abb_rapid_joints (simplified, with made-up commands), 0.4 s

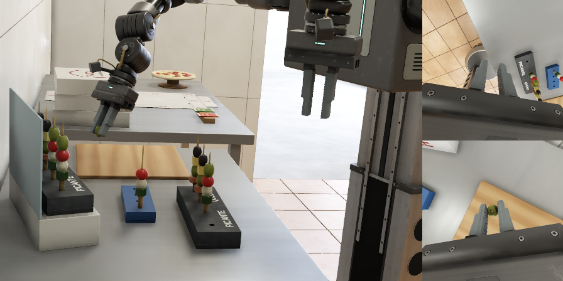R joints 88 69 -117 114 -33 -21 -76, 508 -398 104, 47 17 -86, 34 -94 0, 19. L joints 132 42 -127 129 -66 18 -154, 421 300 299, 0 0 -100, 57 -82 0, 20. Torso joints 843. Camera 1108 1099 490, -51 -83 -24, -86 51 7
T_ROB_R: MoveAbsJ [87.9,69.1,-117.0,114.0,-33.5,-21.3,-76.4], v10, fine, tool0;
T_ROB_R: g_MoveTo 18.7;
T_ROB_L: MoveAbsJ [131.6,42.4,-127.3,129.4,-65.8,18.4,-154.1], v10, fine, tool0;
T_ROB_L: g_MoveTo 20.1;
Set_torso [842.6];

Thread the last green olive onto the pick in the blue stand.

T_ROB_R: MoveAbsJ [93.1,55.8,-116.4,122.7,-44.0,-30.4,-54.5], v300, fine, tool0;
T_ROB_R: g_MoveTo 15.8;
T_ROB_L: MoveAbsJ [131.7,42.4,-127.2,129.4,-65.8,18.6,-154.2], v10, fine, tool0;
Set_torso [841.7];
